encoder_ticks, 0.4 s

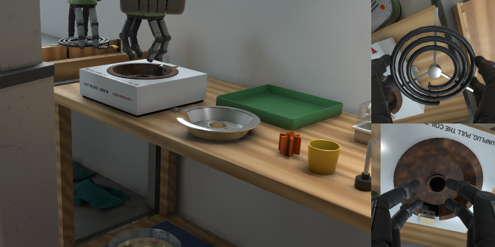R joints -36 22 51 34 127 139 72, 515 119 121, -1 -1 -100, -3 100 -1, 38, tips 18 -27 147, 18 27 147, -18 27 147, -18 -27 147. L joints 17 0 79 30 126 140 -18, 534 336 130, 0 0 -100, 61 79 0, 124, tips 20 70 147, 18 -70 146, -18 -72 147, -18 69 147. Torso joints 678. Base. Camera -589 -649 384, 82 48 -31, 51 -86 4
1637,2301,2632,2439,3491,3629,2862,38,18,-27,147,18,27,147,-18,27,147,-18,-27,147,2240,2043,2950,2392,3482,3641,1841,124,20,70,147,18,-70,146,-18,-72,147,-18,69,147,678,0,0,2048

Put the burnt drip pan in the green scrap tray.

1631,2329,2602,2437,3503,3609,2876,38,18,-27,147,18,27,147,-18,27,147,-18,-27,147,2239,2041,2952,2393,3481,3642,1841,109,18,36,151,19,-18,148,-17,-19,150,-17,18,149,678,0,0,2048
